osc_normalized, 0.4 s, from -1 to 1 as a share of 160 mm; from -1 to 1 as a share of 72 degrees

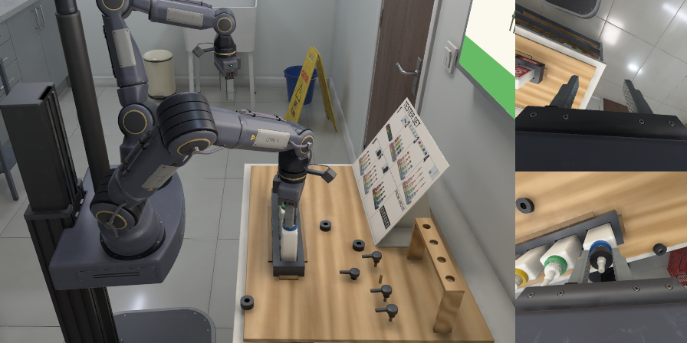R 457 -173 165, 0 0 -100, -33 -94 0, 32. L 320 328 295, 0 0 -100, -23 97 0, 67. Base. Camera 292 -1119 907, 7 84 -53, 100 -9 0

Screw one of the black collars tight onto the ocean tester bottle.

[-0.001, 0.003, -0.007, 0.004, -0.002, -0.667, 0.65, 0.000, 0.000, 0.000, 0.000, 0.000, 0.000, -0.23, 0.000, 0.000, 0.000]
